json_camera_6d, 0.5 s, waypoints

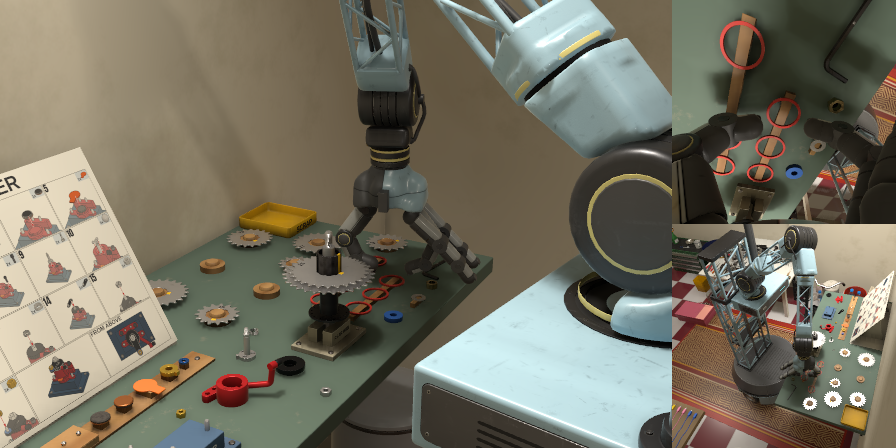R 88 73 1437, 3 94 35, 97 5 -23, 41, tips 0 -34 158, 30 124 158, 0 31 160, -30 124 157. Camera 618, 0 -93 -36
{"arm": {"position": [0.088, 0.073, 1.437], "rotation": [0.235, -0.349, 0.907, 0.971, 0.052, -0.232], "gripper": 0.041, "thumb": [0.000, -0.034, 0.158], "index": [0.030, 0.124, 0.158], "middle": [0.000, 0.031, 0.160], "ring": [-0.030, 0.124, 0.157]}}

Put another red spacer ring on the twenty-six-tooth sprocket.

{"arm": {"position": [0.089, 0.088, 1.444], "rotation": [0.236, -0.350, 0.907, 0.971, 0.052, -0.232], "gripper": 0.042, "thumb": [0.000, -0.033, 0.158], "index": [0.030, 0.125, 0.157], "middle": [0.000, 0.031, 0.160], "ring": [-0.030, 0.124, 0.157]}}
